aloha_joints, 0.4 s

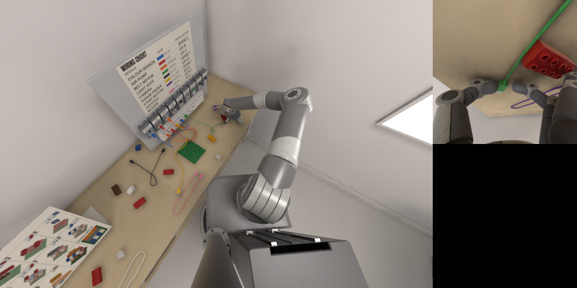R joints 35 82 52 92 -131 66 8, 720 -46 7, 35 -27 -90, 71 70 7, 26, tips 0 -26 157, 30 123 158, 0 24 160, -30 124 157. Torso joints 853. Base. Head -4 62. Camera 4 152 923, 47 -3 -88, -7 -100 0
[0.607, 1.430, 0.916, 1.604, -2.293, 1.155, 0.144, 0.17, 0.000, -0.026, 0.157, 0.030, 0.123, 0.158, 0.000, 0.024, 0.160, -0.030, 0.124, 0.157, 0.853, 0.000, 0.000, 0.000, -0.070, 1.081]

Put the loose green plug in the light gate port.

[0.604, 1.433, 0.913, 1.599, -2.292, 1.156, 0.143, 0.09, 0.000, -0.021, 0.158, 0.030, 0.125, 0.156, 0.000, 0.015, 0.160, -0.030, 0.124, 0.157, 0.852, 0.000, 0.000, 0.000, -0.068, 1.081]
